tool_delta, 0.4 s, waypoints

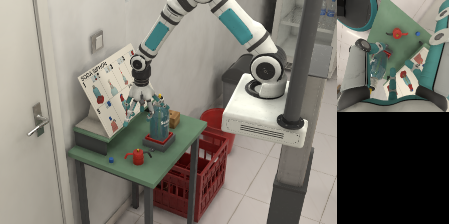R -88 1068 1668, 1 100 0, -64 1 77, 66, tips 0 -41 146, 112 -37 129, 24 33 146, -24 33 146, -108 -35 133. Camera 1311, 1 53 85, 100 -2 0

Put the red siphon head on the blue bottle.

R525501659499501543499t500501500i500501500m499499500r501499500l496499496
